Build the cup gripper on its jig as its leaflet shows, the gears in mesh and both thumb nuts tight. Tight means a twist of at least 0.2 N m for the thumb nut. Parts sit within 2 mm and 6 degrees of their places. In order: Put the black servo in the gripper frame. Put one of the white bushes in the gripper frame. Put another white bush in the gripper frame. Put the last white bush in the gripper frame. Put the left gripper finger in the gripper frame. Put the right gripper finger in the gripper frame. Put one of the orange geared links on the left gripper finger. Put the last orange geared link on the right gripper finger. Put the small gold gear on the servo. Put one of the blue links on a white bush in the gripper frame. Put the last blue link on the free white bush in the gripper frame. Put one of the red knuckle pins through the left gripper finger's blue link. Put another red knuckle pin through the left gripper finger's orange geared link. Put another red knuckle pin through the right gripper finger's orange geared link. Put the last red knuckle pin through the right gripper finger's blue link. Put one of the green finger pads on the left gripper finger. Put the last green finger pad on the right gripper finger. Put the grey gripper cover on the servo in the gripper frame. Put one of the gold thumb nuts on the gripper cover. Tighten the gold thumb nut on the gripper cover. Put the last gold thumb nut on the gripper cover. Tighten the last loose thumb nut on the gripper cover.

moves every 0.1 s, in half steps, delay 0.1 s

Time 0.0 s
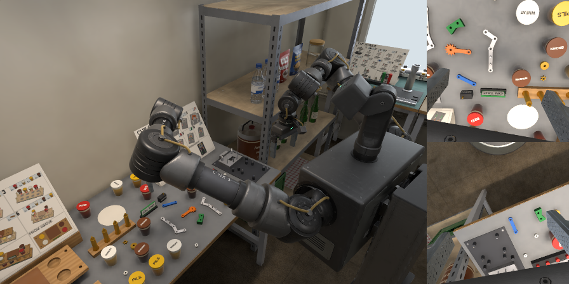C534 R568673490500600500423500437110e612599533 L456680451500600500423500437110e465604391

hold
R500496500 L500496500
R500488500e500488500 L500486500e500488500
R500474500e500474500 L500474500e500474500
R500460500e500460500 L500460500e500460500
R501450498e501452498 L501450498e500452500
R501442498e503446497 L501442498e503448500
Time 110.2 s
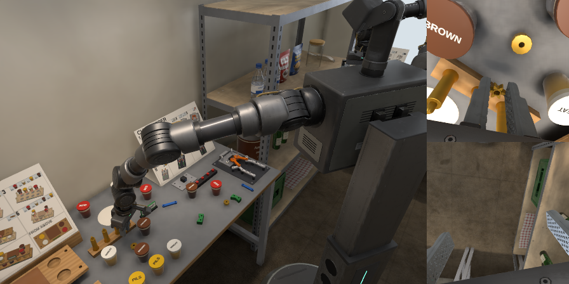C534 R659631566500600500406500533110e718548552 L412729440484599505472500404018e463616421

L589464605492578488500
L592482610491582486500
L594496614489582488500
L595500613489582491500
L595500613490580494500
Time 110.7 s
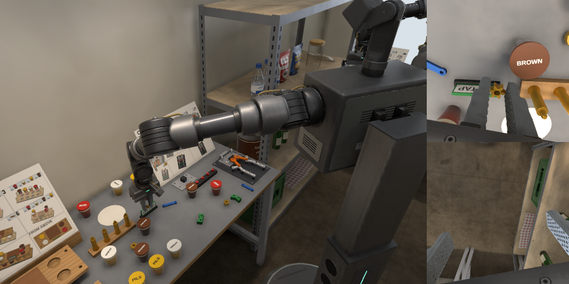C534 R659631567500600500406500533110e718548552 L433722465496600505420499440018e462611422

L594500612491580495500e492528578
L592500610494580498500e495526581
L591500612498580499500
L589500611500580500500
L591500612500580500500
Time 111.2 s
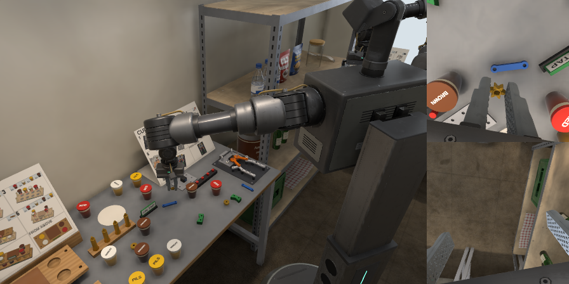C534 R659631567500600500406500533110e718548552 L458722494500600500401500511018e461619443

L591498612500580500500
L591500612500578500500
L592500613500580500500
L591500612500580500500e535514621
L589500611500578500500
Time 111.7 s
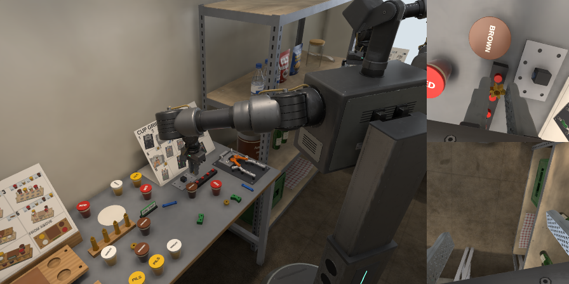C534 R659631567500600500406500533110e718548552 L477722519500600500425500566018e465625464

L591498612501580498500
L591500609504578495500
L592498610505578491500
L592500610503578487500
L594500612502580486500
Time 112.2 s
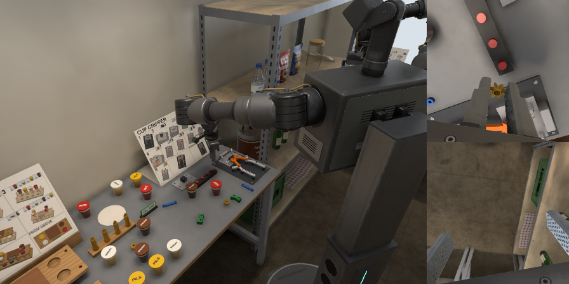C534 R659631567500600500406500533110e718548552 L499722546505600501482500598018e477627491

L593506609499580486500
L592514605498580487500
L579532591496572489500
L560546568497560492500e668520594
L534550540500540497500e634532557
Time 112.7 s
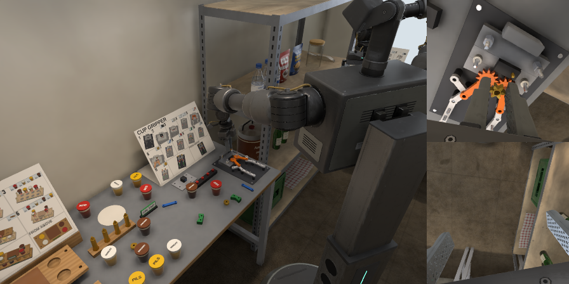C534 R660631567500600500406500533110e718548552 L522728572515598491548501587018e514630524

L510542519503520500500e581532523
L497532503503506500500
hold
hold
hold
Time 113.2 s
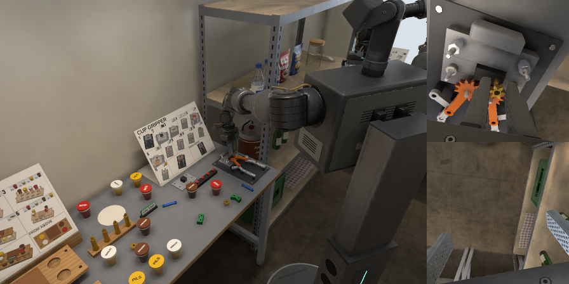C534 R659631566500600500406500533110e718548552 L523734574515599491556499583018e525634527

hold
hold
L500500497500502500500
L501500496
L503500497500502500500
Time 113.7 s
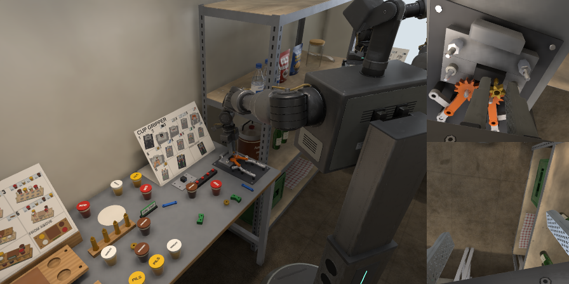C534 R660631567500600500406500533110e718548552 L523734574514599491557500582018e525634527

L504504498500502500500
L501508498
L500512500
L500512500
L500514500
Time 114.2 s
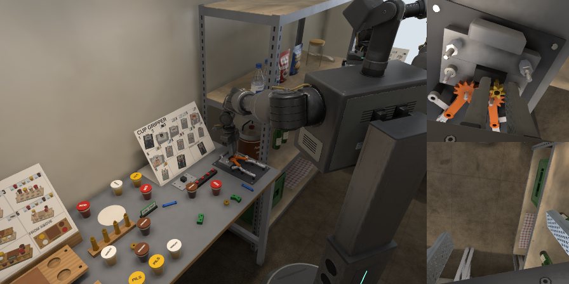C534 R660631567500600500406500533110e718548552 L524736574514599490558500582018e525635527

L500512500
L500512500
L500510500
L500508500
hold
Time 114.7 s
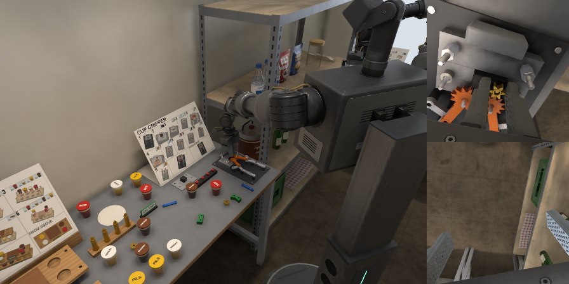C534 R660631567500600500406500533110e718548552 L524739574514599490558500582018e530639527

hold
hold
L500500500500500500515
L500500500500500500506
hold
hold
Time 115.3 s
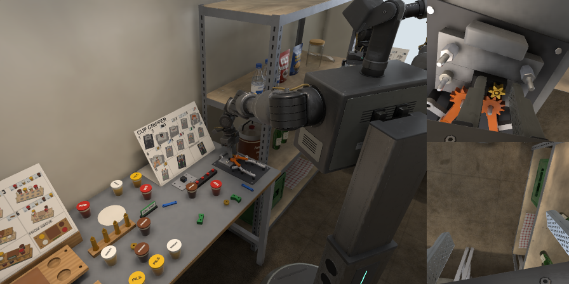C534 R659631567500600500406500533110e718548552 L524739574514599490558500582024e530639527

L498488499
L498466499
L501448490
L508438475500502503500
L510434461500502503504e390456464
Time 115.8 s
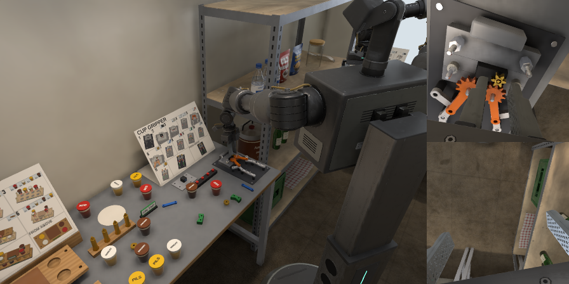C534 R660631567500600500406500533110e718548552 L524732572514599490558500582024e523634526

L516446445503504505500
L522464423506504505500
L529480403505504507497
L533490393505504507500
L535496387506506508500
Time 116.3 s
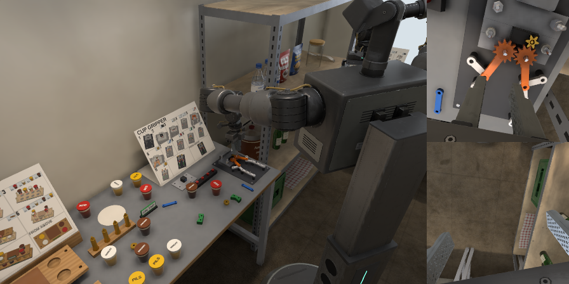C534 R659631567500600500406500533110e718548552 L529722556508600494560500580026e498627514

L537500386506506508500
L535504387506504508500e472508468
L535510387505504507500e483508477
L533518393503504505500
L531528402500506503500
